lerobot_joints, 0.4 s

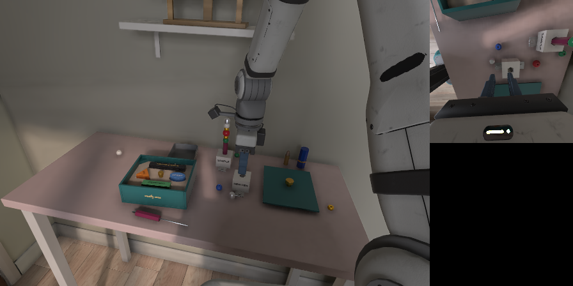R joints -15 32 118 1 30 -70, 507 123 93, 0 1 -100, 100 -9 0, 27. Torso joints 510. Base. Camera -28 170 468, 86 5 -50, 8 -100 4
{"j1.pos": -15.3, "j2.pos": 32.3, "j3.pos": 117.7, "j4.pos": 0.5, "j5.pos": 29.9, "j6.pos": -70.2, "grip.pos": 24, "t1.pos": 509.7, "forward.pos": 0.0, "left.pos": 0.0, "turn_left.pos": 0.0}

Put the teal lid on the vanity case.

{"j1.pos": -2.7, "j2.pos": 33.7, "j3.pos": 116.3, "j4.pos": 0.3, "j5.pos": 29.8, "j6.pos": -81.5, "grip.pos": 24, "t1.pos": 509.6, "forward.pos": 0.1, "left.pos": 0.0, "turn_left.pos": 0.0}
